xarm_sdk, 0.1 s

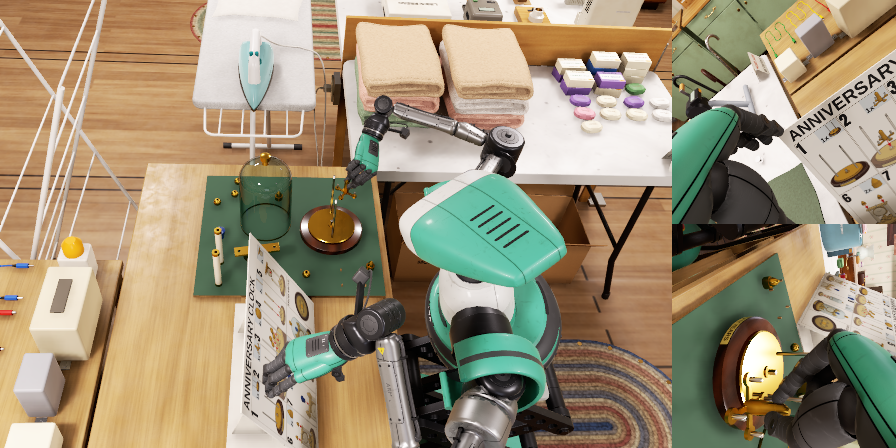R 297 -477 110, 58 10 -81, -17 99 1, 2, tips 15 33 124, 16 55 126, 7 44 66, -10 41 59, -21 40 53. L 436 239 339, 0 0 -100, -100 0 0, 96, tips 15 12 123, 21 -106 124, 4 -106 125, -13 -107 122, -28 -104 102. Base. Camera 482 803 1336, -8 -67 -73, -100 4 7
right.set_servo_cartesian([296.9, -476.9, 109.9, 179.5, 35.9, -170.7])
right.set_gripper_position(15)
right.move_thumb(14.9, 32.7, 124.4)
right.move_index(16.1, 54.8, 125.7)
right.move_middle(6.5, 44.0, 65.6)
right.move_ring(-9.6, 40.9, 58.6)
right.move_little(-21.4, 40.2, 52.9)
left.set_servo_cartesian([435.7, 239.3, 339.2, -179.9, -0.1, -90.0])
left.set_gripper_position(850)
left.move_thumb(15.0, 12.0, 123.1)
left.move_index(21.1, -105.7, 124.2)
left.move_middle(4.0, -106.2, 125.3)
left.move_ring(-12.5, -106.9, 121.5)
left.move_little(-28.1, -104.4, 102.2)
base.move(0.0, 0.0, 0.0)

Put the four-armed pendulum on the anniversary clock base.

right.set_servo_cartesian([288.0, -428.0, 133.2, 177.9, 36.4, -178.6])
right.set_gripper_position(4)
right.move_thumb(15.7, 40.4, 122.5)
right.move_index(17.3, 47.8, 123.6)
right.move_middle(6.5, 44.8, 64.6)
right.move_ring(-10.5, 41.2, 58.2)
right.move_little(-21.4, 41.2, 51.9)
left.set_servo_cartesian([435.6, 239.7, 339.2, -179.8, -0.1, -89.9])
base.move(-0.1, 0.0, 0.0)
